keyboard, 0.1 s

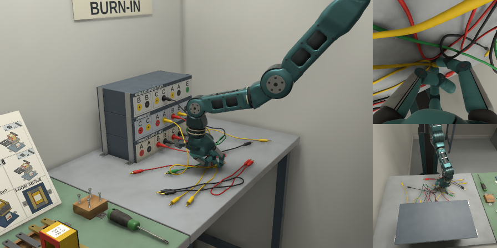R 99 581 1198, 48 82 32, 69 -57 44, 19, tips 0 30 106, 10 6 151, -11 6 151. Base. Camera 1441, 0 34 94, 100 1 0

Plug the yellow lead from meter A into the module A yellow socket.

> a1 r19 s2 i1 q4 l2 x3
